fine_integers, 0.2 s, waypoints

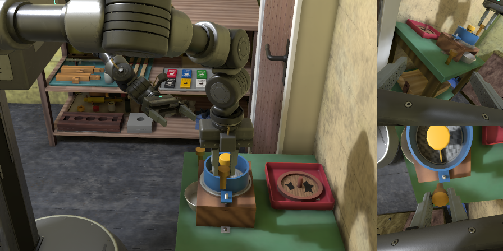R 570 -249 170, 0 0 -100, 100 9 0, 27. L 444 145 61, 67 -74 -9, -71 -67 22, 110. Camera 525 -1077 793, -3 85 -52, 100 4 0
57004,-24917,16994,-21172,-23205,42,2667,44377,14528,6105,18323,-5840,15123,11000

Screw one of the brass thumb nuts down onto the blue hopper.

57990,-24269,16880,-19502,-24626,45,76,44376,14536,6100,18321,-5842,15125,11000
